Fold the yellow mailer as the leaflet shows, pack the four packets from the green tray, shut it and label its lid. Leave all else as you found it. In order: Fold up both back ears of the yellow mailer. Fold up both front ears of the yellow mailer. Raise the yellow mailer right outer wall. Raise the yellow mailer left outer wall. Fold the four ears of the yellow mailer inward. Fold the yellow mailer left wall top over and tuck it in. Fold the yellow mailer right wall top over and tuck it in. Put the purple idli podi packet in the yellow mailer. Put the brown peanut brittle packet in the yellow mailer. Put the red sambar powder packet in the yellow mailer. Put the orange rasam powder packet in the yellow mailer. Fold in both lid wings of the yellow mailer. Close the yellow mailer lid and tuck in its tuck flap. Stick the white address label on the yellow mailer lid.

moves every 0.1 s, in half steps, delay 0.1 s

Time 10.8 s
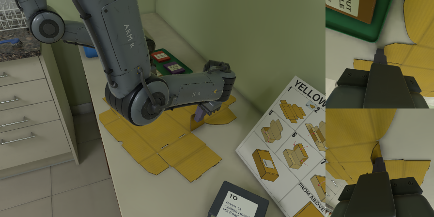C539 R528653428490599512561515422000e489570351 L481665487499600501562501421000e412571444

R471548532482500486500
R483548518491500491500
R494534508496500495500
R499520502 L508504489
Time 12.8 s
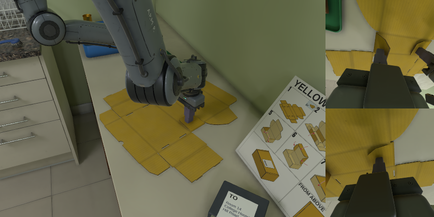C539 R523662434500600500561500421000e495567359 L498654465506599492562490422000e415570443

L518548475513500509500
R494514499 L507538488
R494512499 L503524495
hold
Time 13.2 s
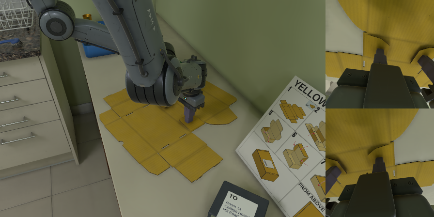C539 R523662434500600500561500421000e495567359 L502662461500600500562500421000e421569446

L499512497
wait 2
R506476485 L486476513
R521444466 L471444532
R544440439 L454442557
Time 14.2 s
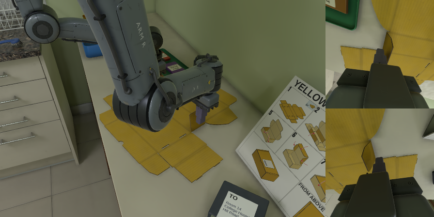C539 R529652415500600501561500421000e486571338 L485652472501600500562499421000e400571442

R439526397e464492402 L387526465
R445524403 L392524470
R443524402 L391524467
R440526400 L389526466
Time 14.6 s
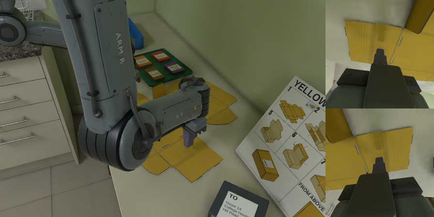C539 R516658393500600500561500421000e479568316 L460658464500600500562500421000e378568436

R442526405 L395526467
R447528433 L423528466
R454530467 L455530465
R469520499 L487520477
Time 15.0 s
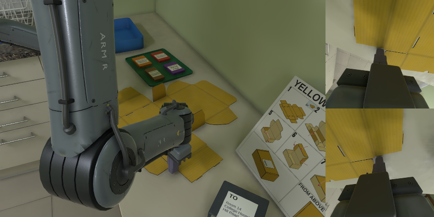C539 R503664375500600500562500421000e476563303 L440664456500600500562500421000e365563434

R479504518504500502500 L503508486
R480498521519500515500 L507504488
R493488510535500528500e456502506
R497482505549500540500e476504510
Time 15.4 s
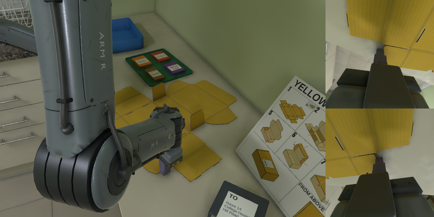C539 R500664377493599509561511422000e471563303 L439665455500600500562501421000e365563435

R494476508556500543500
R485466515541500533500
R475460525520498518500
R468464539500498500500
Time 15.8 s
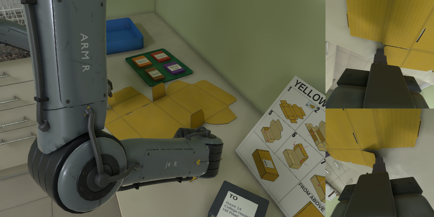C539 R498658379469586540553551432000e472563305 L439665455500600501562501421000e365562435

R459474551484498487500
R453486559470500475500
R464492551461500468500
R466498547460500469500
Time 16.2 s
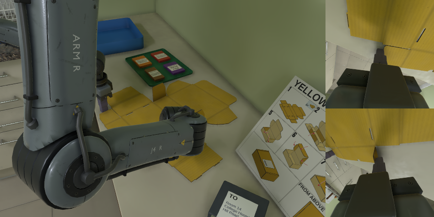C539 R490653389480594526558533426000e465564307 L439665454500600500562500421000e365563435

R459512551466500475500
R461530543475500480500
R473548529482500483500
R484546517490500490500
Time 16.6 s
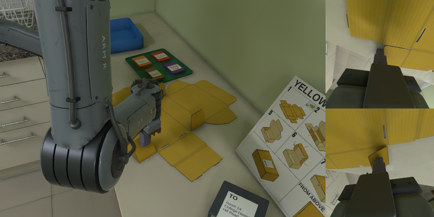C539 R482657400497600504562505421000e478568316 L439665454500600500562500421000e365563435

R494534508495500497500 L504504493
R497522501 L507504490
R500516500 L510504485
L514500482488502489500
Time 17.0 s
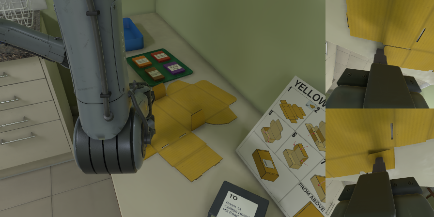C539 R481662401500600499562499421000e479569320 L439665454499600501562501421000e365562435

R500516500 L516492483471502478500
L515484485461500470500
L513482484459500467500
L515484481458502464500e551520502
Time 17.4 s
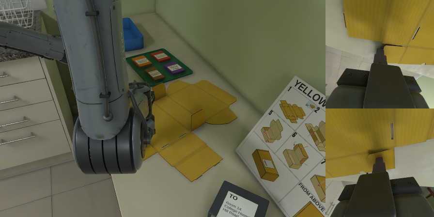C539 R481662401500600499562499421000e479569320 L440663454514597481560476424000e373564422

L518480475461502468500e525518543
L525468466473500479500e511508526
L533462454e508500486
L544468442505502503500
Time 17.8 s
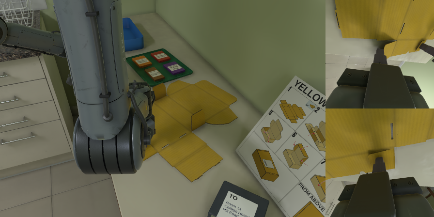C539 R481662401500600499562499421000e480569320 L442656451531587461554451432000e375566426

L547482441519502515500
L534484461529500522500e472480463
L530488469533500524500e450484517
L532494465531500523500e456496565
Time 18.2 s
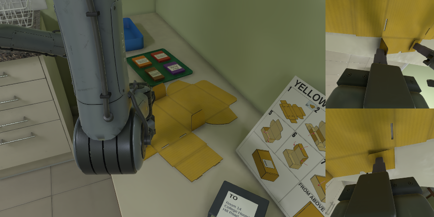C539 R481662401500600500562500421000e479569320 L451652439517596478559472424000e370563420

L535506455529498522500e487510588
L534522453526498519500e526520587
L526540459519500515500e552524568
L519548474515500510500e556522543
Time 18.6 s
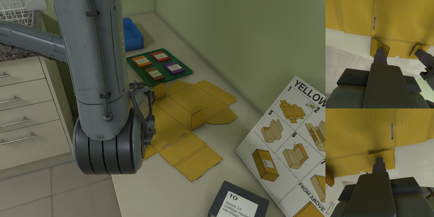C539 R481662401500600500562500421000e479569320 L458656430504600495561494421000e374566438

R497514501 L509542487e539514516
R502502496 L501516498502500501500
R512470482 L486472518
R531440460 L470442539
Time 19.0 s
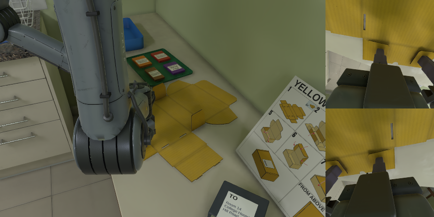C539 R481661401500600500562500421000e479568317 L459661429500600500562500421000e376568440

R547444437 L453444559
R565468428 L461466574
R594494439e479486471 L516488581
R615512455 L579504569500500500540
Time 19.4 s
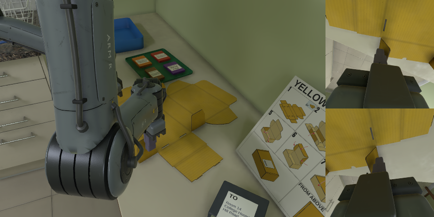C539 R493652388499600500562500421000e474564306 L452651442500600500562500421000e370565437

R627518461 L610514531500500500540
R619522459 L605524486500500500540
R615522459 L598530448500500500540
R610518463 L593530436500500500540
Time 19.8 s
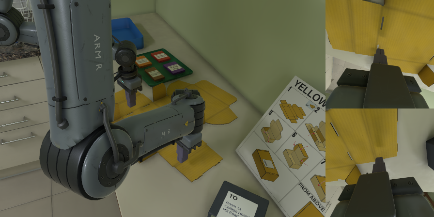C539 R519656379499600500562500421000e476567313 L474655445500600500562500421013e392571439

R587512472 L573522448500500500540
R555510482 L544514464
R524508490 L517508482
R509502496 L506504494
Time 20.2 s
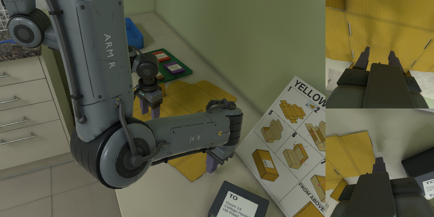C539 R536659373499600500562500421000e482568316 L488660435500600500562500421060e404571438

R503500499
hold
hold
R500514509 L501512503
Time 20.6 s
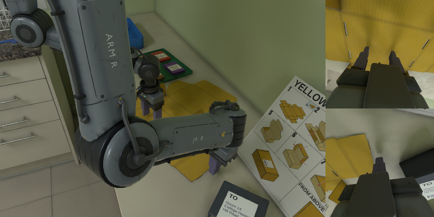C539 R536659373500600500562500421000e482568316 L488660435500600500562500421060e404571438

R500528516 L502524508
R499528515 L502524508500498500500
R497522510501498498500 L499518502
R490514510 L498512499
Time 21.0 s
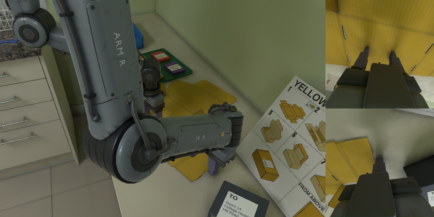C539 R536665376500600500562500422000e485568318 L488664436500600500562500422061e406571438

R485504515503500504500 L498514499
R487496516515500519500e491512534 L498518499
R493486510528498537500e502516560 L498520499
R491482509538496547500e533512574
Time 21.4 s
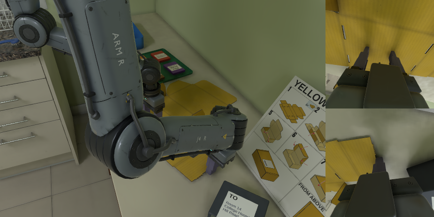C539 R535663377487599509561516423000e485569324 L488664436500600500562500422061e406571438

R490482510542496549500e573498566
R485478515536494544500 L496522498
R482476522522496527500
R484478526510498510500e518498505
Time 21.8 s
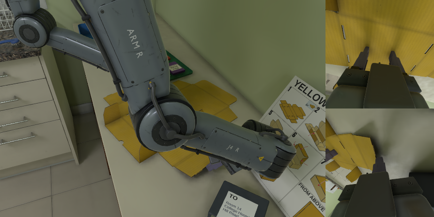C539 R534659379459586530554550432000e500568334 L489664436500600500562500422061e406571438

R490480531506500501500e523492469
R483480523502500501500e535482439 L496522498
R465478522495502493500e493492444
R455480533486504479500
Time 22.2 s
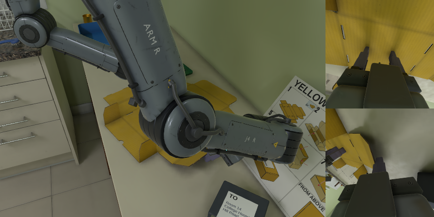C539 R530654384461587531554548431000e502566325 L489664436500600500562500422061e406571438

R456486545477506463500
R460494545469506456500
R473508529467502460500
R488524510469500468500
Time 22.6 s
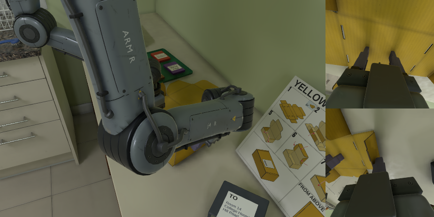C539 R523653393489599512561516423000e488568321 L489664436500600500562500422061e407571438

R506538489477500479500
R517546477486500488500
R515548481
R506540492496500498500
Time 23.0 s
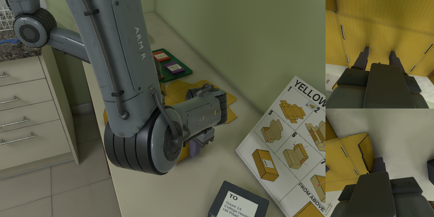C539 R524662391500600501562501422000e493567319 L489664436500600500562500422061e406571438

R495522504
R492502511502500501500
R490494515516500513500
R492482511532500526500e486504492
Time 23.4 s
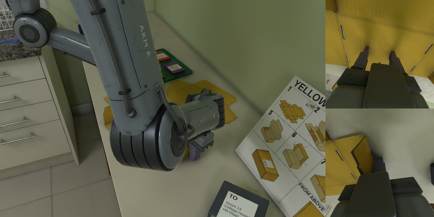C539 R523664392496600504562506422000e493567320 L489664436500600500562500422061e406571438

R493470510545500535500
R491464513551500541500
R486460518543500534500
R482460522527500521500
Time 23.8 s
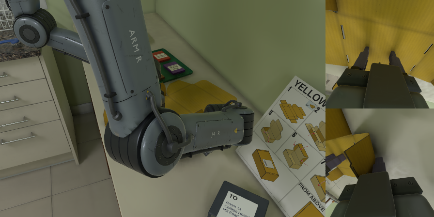C539 R521657394472589536555546431000e493568320 L489664436500600500562500422061e406572438

R475466530508500506500
R473474533490500493500
R470480536474500481500
R472484535461500470500
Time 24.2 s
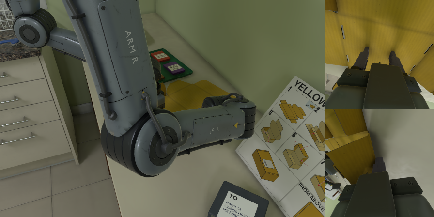C539 R516651401474591532556541428000e489569321 L489664436500600500562500422061e406572438

R472486535455500465500
R478486529455500465500 L496520498
R503486495468500474500 L496516498
R533482459482500483500 L496510498
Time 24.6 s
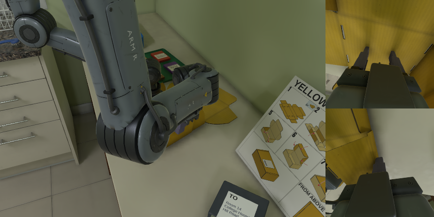C539 R513648406497600504562505422000e488570327 L489664436500600500562500422061e406572438

R551470434 L496504498
R550454436 L495494502500500500460
R531440460 L486472513500500500460
R510430490e388508595 L477454526500500500460
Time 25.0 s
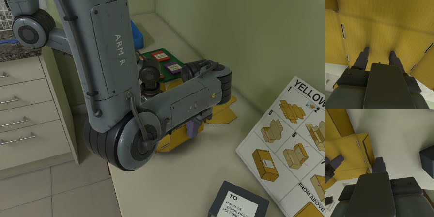C539 R523638393500600501562501422000e478571329 L488661437500600500562500422060e404572438

R493432510498500499540e386496605 L467454541
R465448536497500501540e426490558 L447476565
R447466565498500499540e474496511 L433500584500500500460
R433484584498500499540e509502496 L423510597500500500468
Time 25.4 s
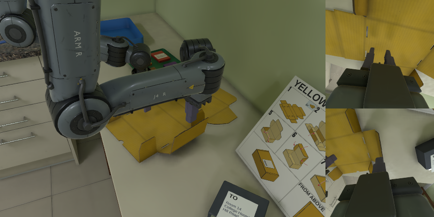C539 R516627401500600501562501422000e461570342 L477655450500600500562500422018e392571438

R431498588498500499540 L422510599
R433518587500500500540 L425508598
R441542577502500501534 L424510596
R455572560 L423510597e479496505
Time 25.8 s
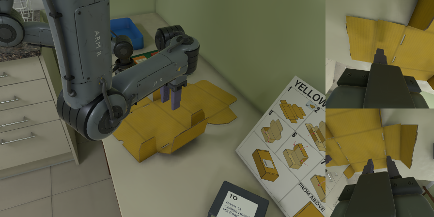C539 R500632421500600500562500422060e472571342 L457658475500600499562499422000e384569436

R467596541 L426508592e485498510
R476608528 L444506575e494498508
R482604520 L464506547e500498504
R490582515 L481504524
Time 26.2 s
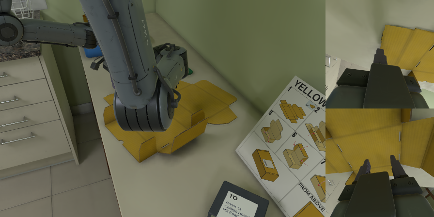C539 R495652426500600500562499422060e494569345 L447659488500600499562499422000e383569437

R492554514502500501500 L493500510
R495528509 L499500502
R500512504
hold
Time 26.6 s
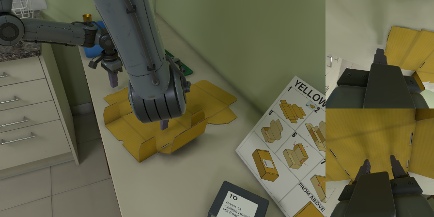C539 R494660428500600500562500422060e497569349 L446659489500600500562500422000e383569438

hold
R500502500 L502502501
R500514500 L504516502500502500500
R499524502500502500500 L505528503
R498522504 L504528500
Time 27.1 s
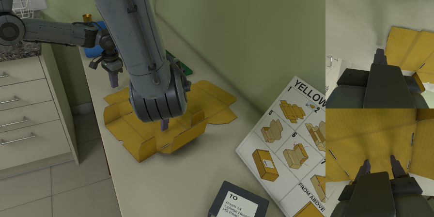C539 R494662428500600500562500422060e497568350 L446661490500600500562500421000e383569440

R499516502 L502522496
R500512500 L508514489
R500514500 L515504485499500497500
R500518500 L514496487482502486500e526508485
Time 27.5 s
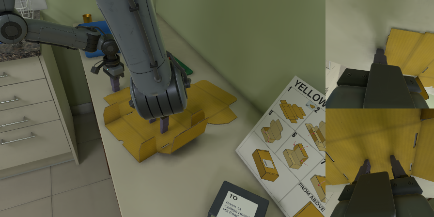C539 R494664429500600500562500421060e497568351 L447665489500600500562500422000e384569441

R500520500 L507486490465500472500e561514478
L507480490455500465500e589514495
L508482486452500463500e592508535
L513478480457500466500e573500559
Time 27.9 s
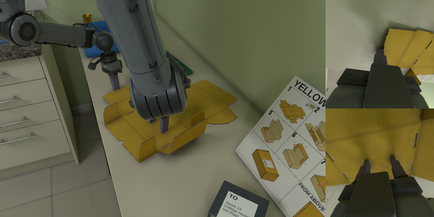C539 R494664429500600500562500421060e497568351 L448662488519595475559468426000e400571442

L524466472472502476500e562498528
L531464458e571498470
L540472446506502506500e552500415
L544482439518500514500
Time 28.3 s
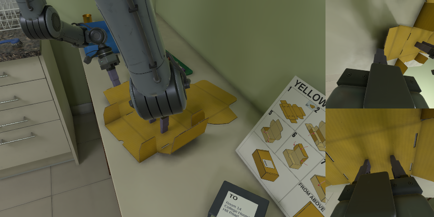C539 R494664429500600500562500421060e497568351 L452654484530587461554451432000e412571438

R500500500500500500500 L494502506498500499500e499500511
R499500497
hold
hold
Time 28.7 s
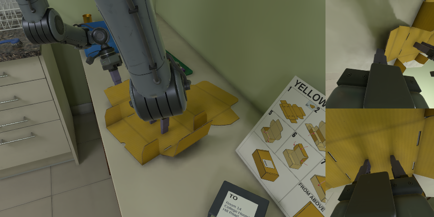C539 R494664430500600500561500421060e497569351 L453654484529588462554452431000e412571440

hold
R499500502
hold
hold
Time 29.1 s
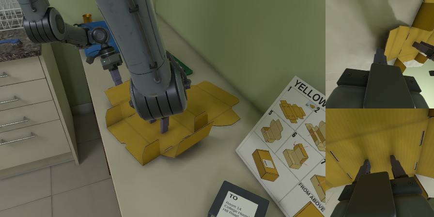C539 R494664428500600500561500421060e497568350 L453654482529588462554452431000e412571440

R500504500 L501500498500500500534
R500510500500498500500
R500512500
R500516500
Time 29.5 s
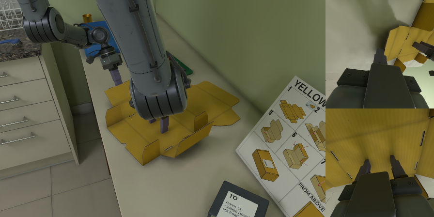C539 R494664429500600500562500421059e497568351 L453654482529588462554452431000e412571440

L503504490496500495500
L509506480494498494495
L521496468505498503500
L530484461518500514500
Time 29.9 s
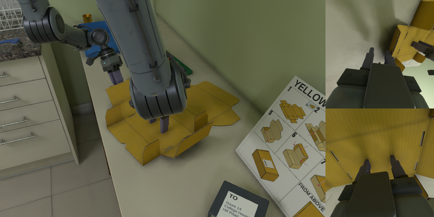C539 R494664429500600500562500421059e497568351 L455654478530587462554451432034e412571436

L531484462525500520500
L529490466529500522500
L529496468529500522500
L524506476529500522500
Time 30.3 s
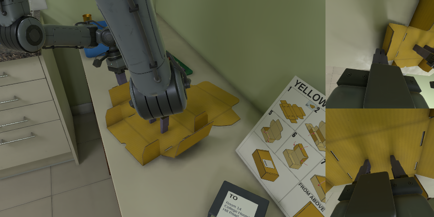C539 R494664429500600500562500421060e497568351 L460652472514597481561477424000e396570425

L515520485529500522500
L501538498523500517500
L487554511517500511500
L484548517508500506500
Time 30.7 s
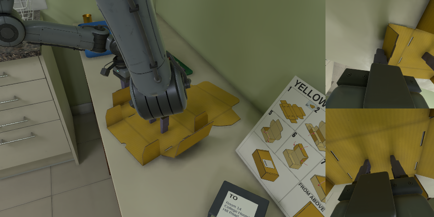C539 R494664429500600500562500421060e497568351 L461659471501600499562499422000e384569441

L494542508
L504526497
L510506490
L514494487488502489500
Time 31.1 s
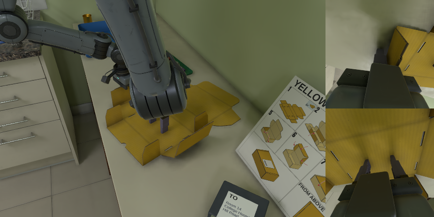C539 R494664429500600500562500421060e497568351 L460665472500600500562500422000e385569443

L512482490473502479500
L506472497463500471500
L505472496461500468500
L506472489461500468500
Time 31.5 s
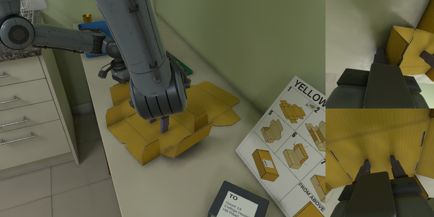C539 R494664429500600500562500421060e497568351 L462660470520595476559469425000e396571431

L512468482466500475500
L519464474475500482500
L525468466494500494500
L527476462510502507500
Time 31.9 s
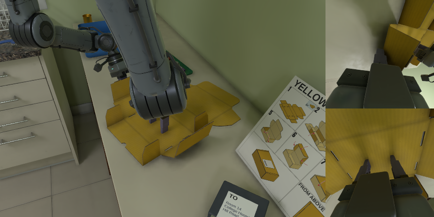C539 R494664429500600500562500421060e497568351 L465653466531587462554450432000e407571430

L529484463524500519500
L526486468533500527500
L525484470537500529500e410496511
L526486468535500528500e424500557
